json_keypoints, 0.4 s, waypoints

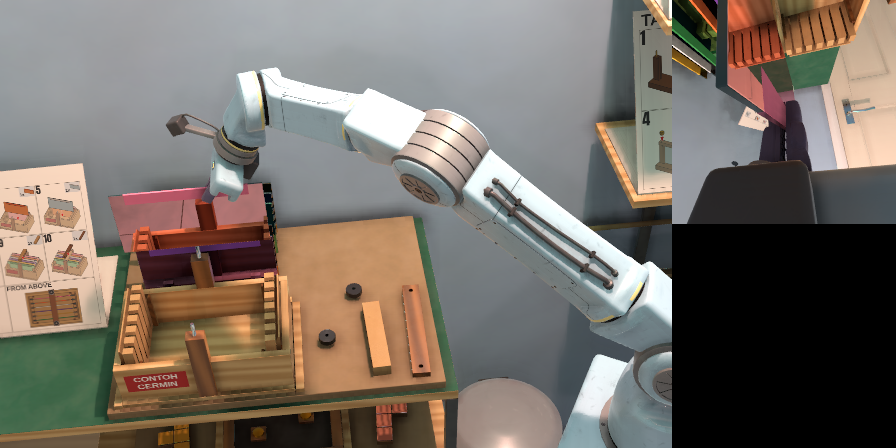R 789 8 317, 46 27 -85, -52 85 -1, 2. Base. Camera 40 873 1218, 39 -64 -66, -88 -46 -7
{"arm": {"points": [733.8, -25.1, 418.1, 794.6, -1.9, 316.7, 783.0, 17.1, 316.5]}, "base": [0.0, 0.0, 0.000]}

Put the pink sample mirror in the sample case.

{"arm": {"points": [730.2, -11.6, 297.2, 790.4, 13.1, 195.9, 779.7, 30.5, 195.9]}, "base": [0.1, 0.0, 0.000]}
